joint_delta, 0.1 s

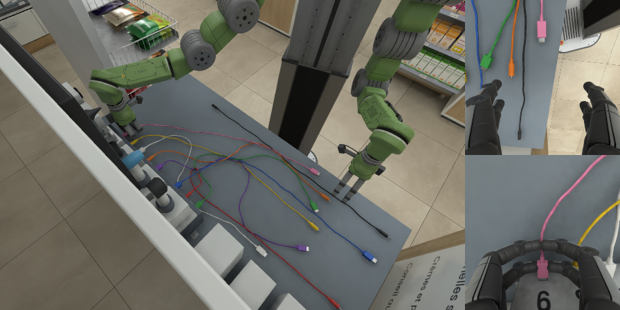R joints 46 31 9 50 145 109 29, 446 -577 25, 0 1 -100, 35 94 1, 0, tips 18 -8 131, 18 4 130, -18 14 130, -18 -14 130. L joints 9 -5 -9 129 116 153 92, 349 237 69, 0 0 -100, -96 26 0, 126, tips 18 74 147, 18 -74 147, -18 -74 147, -18 74 147. Torso joints 839. Base. Camera 835 14 821, -48 -20 -85, -39 92 1

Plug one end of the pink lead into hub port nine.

R499506497495502496502501t500519485i500473477m500472479r500529479 L499502500498500500501500 B500500500
